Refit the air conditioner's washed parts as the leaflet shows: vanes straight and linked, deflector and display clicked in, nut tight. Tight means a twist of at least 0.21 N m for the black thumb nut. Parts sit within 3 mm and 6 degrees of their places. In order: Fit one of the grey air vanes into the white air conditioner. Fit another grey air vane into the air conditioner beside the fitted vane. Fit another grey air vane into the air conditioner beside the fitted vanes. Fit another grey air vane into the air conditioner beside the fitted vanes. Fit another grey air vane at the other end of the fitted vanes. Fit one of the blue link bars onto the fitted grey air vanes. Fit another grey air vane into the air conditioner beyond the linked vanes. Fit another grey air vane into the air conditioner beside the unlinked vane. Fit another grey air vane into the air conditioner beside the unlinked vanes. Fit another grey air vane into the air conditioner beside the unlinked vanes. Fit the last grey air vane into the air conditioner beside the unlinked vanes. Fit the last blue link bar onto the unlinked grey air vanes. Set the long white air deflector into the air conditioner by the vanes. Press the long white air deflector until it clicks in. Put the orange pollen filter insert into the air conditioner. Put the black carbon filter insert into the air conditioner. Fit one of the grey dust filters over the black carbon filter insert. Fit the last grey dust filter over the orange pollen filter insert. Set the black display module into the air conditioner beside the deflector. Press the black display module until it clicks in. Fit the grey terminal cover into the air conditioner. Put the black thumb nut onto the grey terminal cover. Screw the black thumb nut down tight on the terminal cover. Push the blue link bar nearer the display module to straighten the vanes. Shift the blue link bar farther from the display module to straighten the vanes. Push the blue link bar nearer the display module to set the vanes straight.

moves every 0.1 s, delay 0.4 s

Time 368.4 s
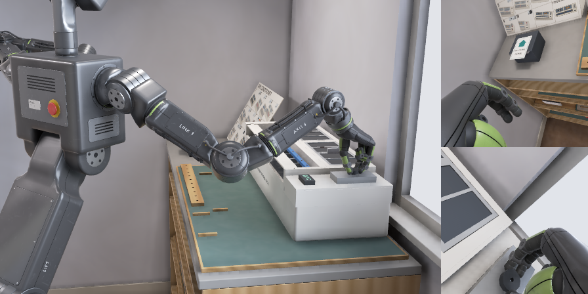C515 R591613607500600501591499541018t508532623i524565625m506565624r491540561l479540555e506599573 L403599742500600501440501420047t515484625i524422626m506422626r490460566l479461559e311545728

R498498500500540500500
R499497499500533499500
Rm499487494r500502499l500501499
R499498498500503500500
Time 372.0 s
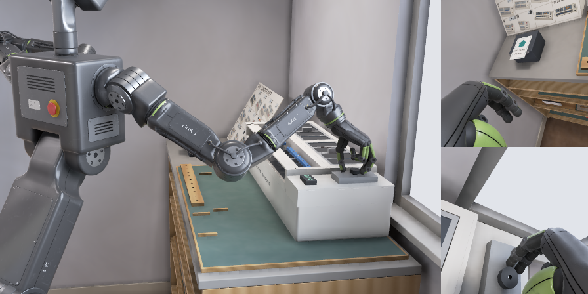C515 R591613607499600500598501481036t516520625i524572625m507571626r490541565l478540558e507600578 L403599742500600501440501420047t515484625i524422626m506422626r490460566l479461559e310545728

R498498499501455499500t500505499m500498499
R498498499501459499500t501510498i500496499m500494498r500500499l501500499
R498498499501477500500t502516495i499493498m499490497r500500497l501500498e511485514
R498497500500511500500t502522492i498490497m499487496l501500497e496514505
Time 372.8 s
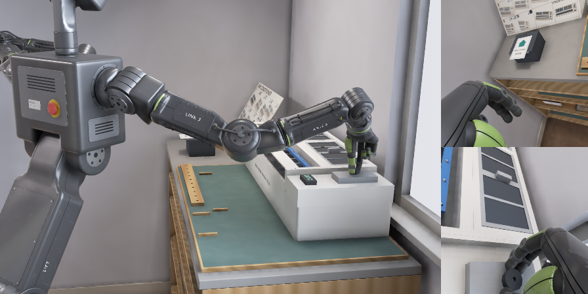C515 R591613607500600501541499591023t516531623i524567625m506570625r490540565l479540558e514586576 L403599742500600501440501420047t515484625i524422626m506422626r490460566l479461559e310545728

Rt509519493r500500497l500501498
hold
R500497496500501500500i498495498m499482493r500501498l500501498
hold
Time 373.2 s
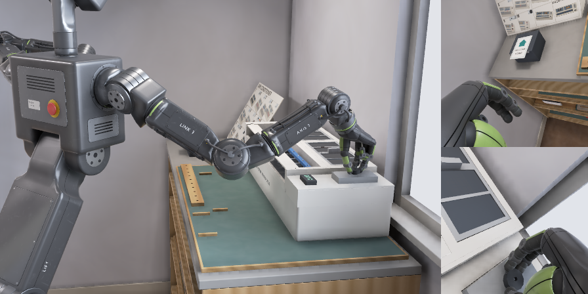C515 R590613607500600501586500550018t511534622i524564624m507571625r490540561l479540555e507599574 L403599742500600501440501420047t515484625i524422626m506422626r490460566l479461559e310545728

hold
R500498496499524500500t506518493i498494498r499501499l500501499
R500498496499547500500
R501498495499556500500
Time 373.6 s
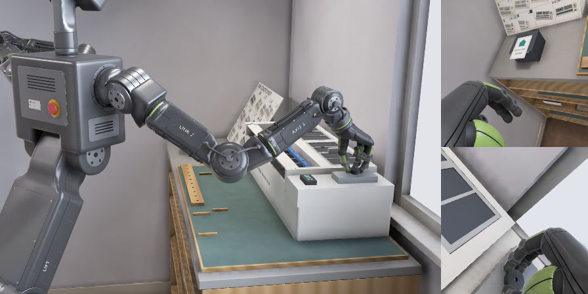C515 R590613608500600501591499541017t514535622i524562624m507571625r490540558l479541553e506600575 L403600743500600501440501420047t515484625i524422626m506422626r490460566l479461559e310545728

R501497492499553500500t502514494m498480492r500502499
R499496490499535500500t499510496i499500500m497479492
Rt497512495i499497499m498482494
hold
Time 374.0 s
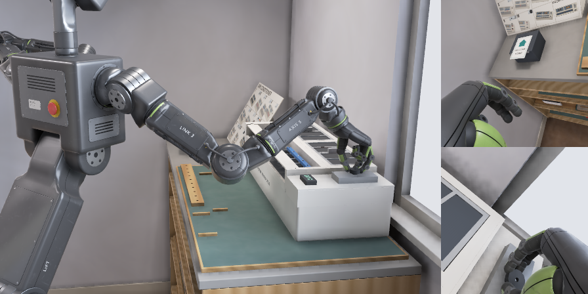C515 R590613609500600502600500510014t517537622i524561623m508571626r490541557l478542551e506602578 L403600743500600501440501420047t515484625i524422626m506422626r490460566l479461559e310545728

R496498490498502501500i499495499
Rt497514495m499482494
hold
Rt498511496i499496499m499486496
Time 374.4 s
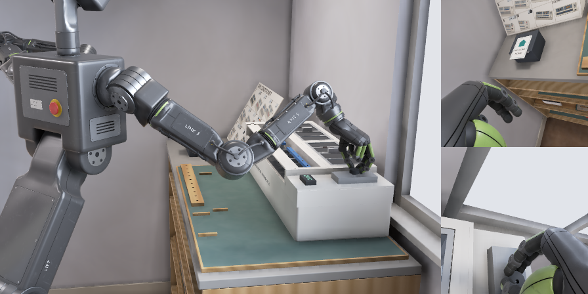C515 R591613609501600503592500462008t521541621i523558623m507570625r490543556l478542551e508602585 L403600743500600501440501420047t515484625i524422626m506422626r490460566l479461559e310545728

R497498490499503501500t499504498i500499499m499495498
R497497490t500499500i500501500m499501500
R497498491498503501500t499497500i500503500m499503500
R497498492498499501500t499496500i500504500m499504499
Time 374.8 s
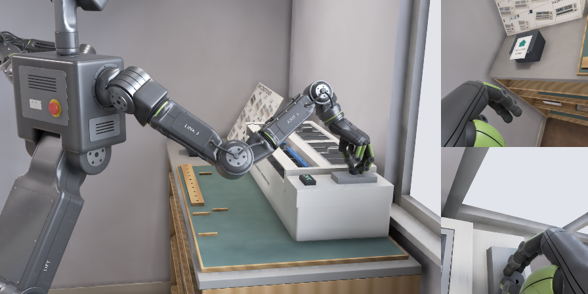C515 R591613609501600502592500461007t521541621i523557623m508570626r490543556l478542551e508601585 L403600743500600501440501420047t515484625i524422626m506422626r490460566l479461559e310545728

R497500493499484501500t495486502i499509501m499506499r500498504l501498503
R498501494499467501500t493482502i498511501m499503499r500499504l501497504
R499503497499459501500t492482502i499511501m500497499r500498507l500499503
R500503499499457501500t496493501i498509501l500499502
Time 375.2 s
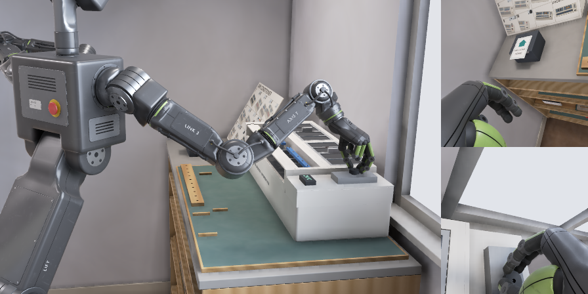C515 R591612608501600502591500460013t523539621i525561624m507573627r490543556l478542551e509601586 L403599743500600501440501420047t515484625i524422626m506422626r490460566l479461559e310545728

R500501501500457501500t499500501i499504501r500500504l500500502
R499499501501457500500i500498500r500500502
R498498500501457500500i501496500r500500502l500500502
R498498499500460500500
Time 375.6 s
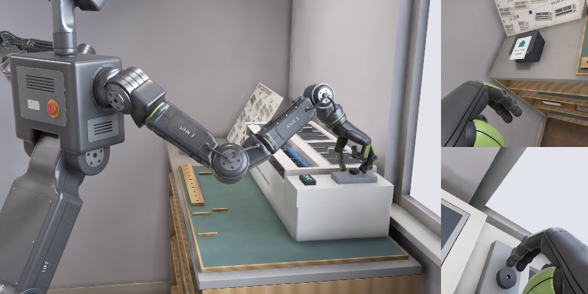C515 R590612606500600501600500506039t515520624i524574625m507574625r490541562l478540555e506602578 L403599742500600501440501420047t515484625i524422626m506422626r490460566l479461559e311545728

R498498499501475499500r500500501l500500502
Rr500500501
hold
Rl501500501
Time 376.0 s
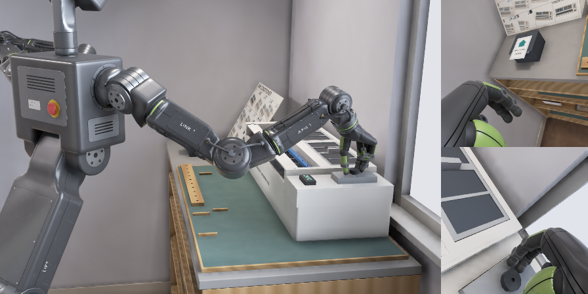C515 R590613607499600501576500565036t515521625i523573625m507572625r490540565l478540557e508597573 L403599742500600501440501420047t515484625i524422626m506422626r490460566l479461559e311545728

Rt500506500i500494500m499495500l501499501
R500499499t500513500i500488500m499489500
R501500499500501501500t500512500i500488500m500489501
R500500500t500503498i500500499m500500499
Rt502519492i498494496m500493495r500500498l500501498
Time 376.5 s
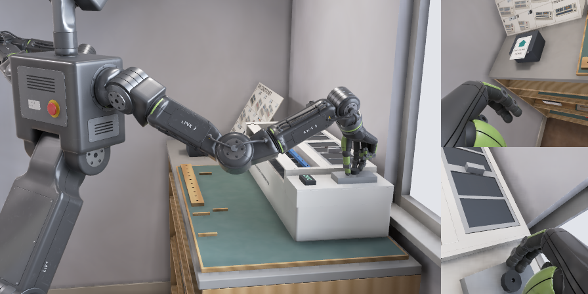C515 R590613607500600501566499575036t515522625i524572625m507572625r490540566l479540559e509593573 L403599742500600501440501420047t515484625i524422626m506422626r490460566l479461559e311545728

Rt504535483i497486494m499485492r500500497l500500497
R499499499500504500500t506541478i497480492m499481491r500500497l501500497
R499498500499523500500m499481491r500500497l501501498
R499498501499543500500t506540478i497477491m499478490r500500497l501501498e489521503
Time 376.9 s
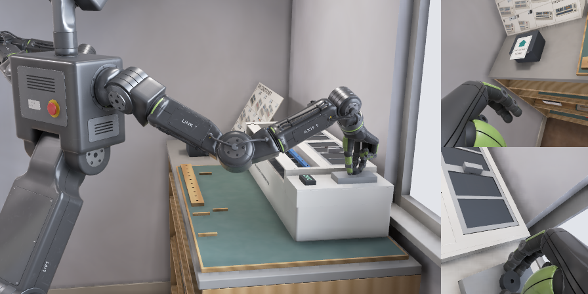C515 R591613607499600501567500575022t515529624i524565625m506567625r490540566l479539559e510593574 L403599742500600501440501420047t515484625i524422626m506422626r490460566l479461559e311545728

R499498500500553499500i497478492r500500497l500500498
R499497499500552499500t513540478i496481493r500500497l500500498
R500497498499534499500t517540478m501477489r500500497l500500498
R500497497499513500500m501475488l500501498
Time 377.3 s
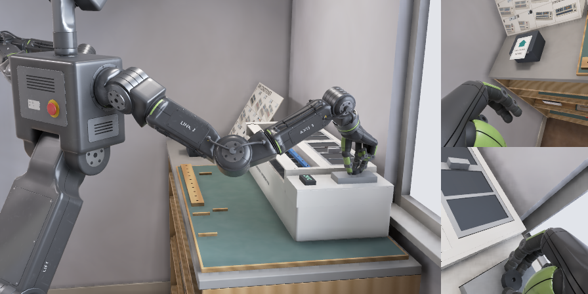C515 R590613607498600501582501557018t511532623i524564624m506567624r490540562l479540556e509595573 L403599742500600501440501420047t515484625i524422626m506422626r490460566l479461559e311545728

Rt520539479i496486494r500501498l500501498
hold
R500497495500505500500t520540478i496484493r499501498l500501499
R501497495499524500500
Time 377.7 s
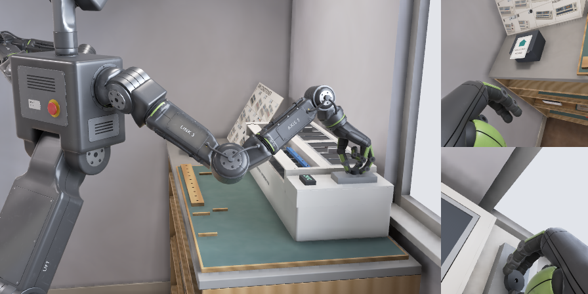C515 R590613608499600502600501504014t505534622i525558624m504568625r490540559l479540553e506602577 L403600743500600501440501420047t515484625i524422626m506422626r490460566l479461559e310545728

R501497495499541500500t519538478i495481491r500501499
R501496495499533500500
hold
Rt520539478m507475488r499501499
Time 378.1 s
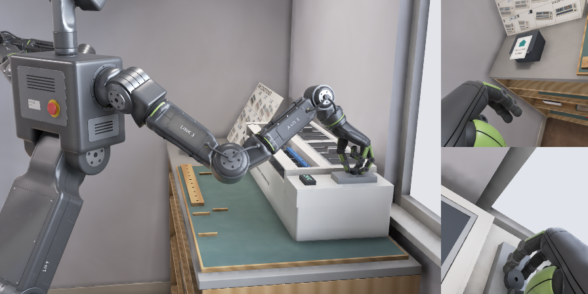C515 R590613608499600502600501496013t507535622i525560624m498566624r490541557l478541551e506602578 L403599742500600501440501420047t515484625i524422626m506422626r490460566l479461559e310545728

Rt500533480i498482492m508475489
R494497496t495518489i499480492
Rt495512493r500501500
R494496505500501500500t493502500i497487495m495490494r500499502l500499501
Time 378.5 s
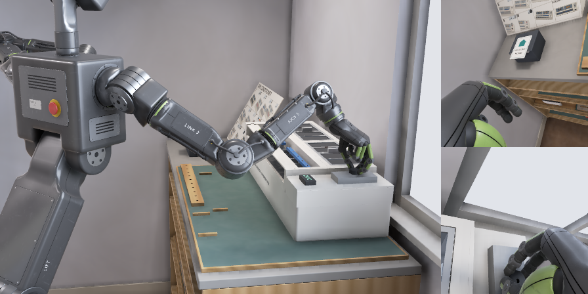C515 R591613609500600502592501462000t525551616i522558623m498565624r490542556l478542551e509601585 L403600743500600501440501420047t515484625i524422626m506422626r490460566l479461559e310545728

R494496505500501501500t488481509i499502500m496502500r500498506l501497503
R494496504t486466511i500512501m498512502l501498507
R495497502500497501500t489465511i502512501m500514502r500499507
R496501501500482501500t489466507i501510500m500512501l500500504
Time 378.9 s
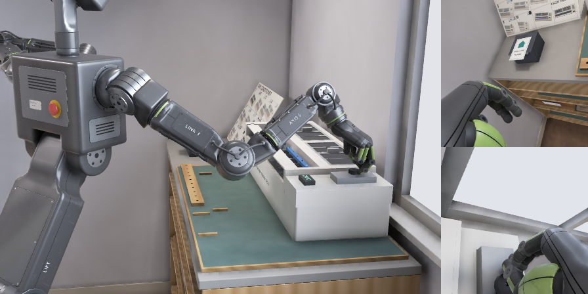C515 R592613605500600501592501460000t531559612i524559624m510558623r490543556l478542551e509601584 L404599742500600502440501420047t515484625i524422626m506422626r490460566l479461559e310545728

R499505500500466501500t491472503i501503500m500504500r500499503
R501502498500459500500t496491501r500500502l500500501
R500499499501458500500t501502500m500498500
R499498500501458500500t502507500
